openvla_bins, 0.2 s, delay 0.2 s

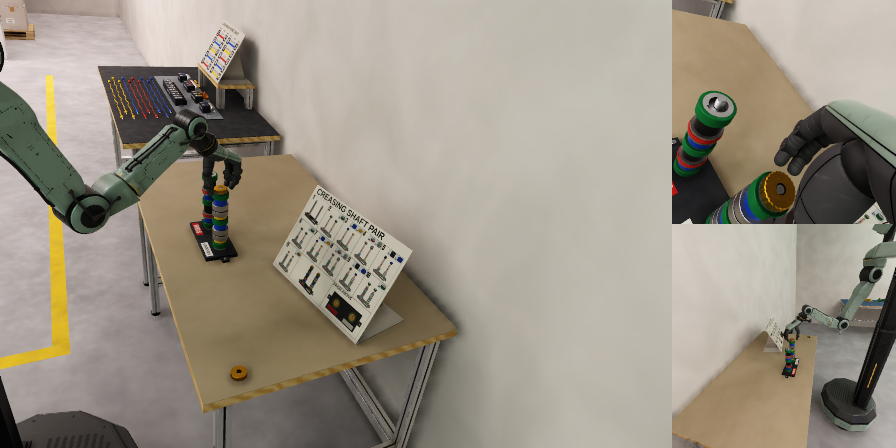R -357 -117 1497, -13 85 51, 58 -35 73, 58, tips 17 15 149, 30 91 150, 9 92 150, -13 48 80. Base. Camera 947, 13 -85 -51

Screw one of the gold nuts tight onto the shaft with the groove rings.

130 126 131 129 124 126 116 128 128 128 128 128 128 128 128 128 128 128 128 128 128 128
